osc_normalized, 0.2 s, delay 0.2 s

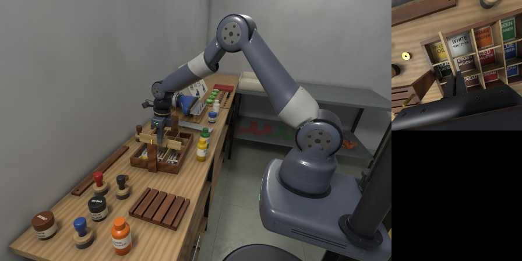R 613 -71 104, 8 1 -100, 15 -99 0, 3. Base. Camera 209 639 564, 29 -84 -45, -94 -35 5

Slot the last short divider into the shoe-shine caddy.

[0.000, 0.000, 0.000, 0.000, 0.000, 0.000, 1.00, 0.000, 0.000, 0.000]
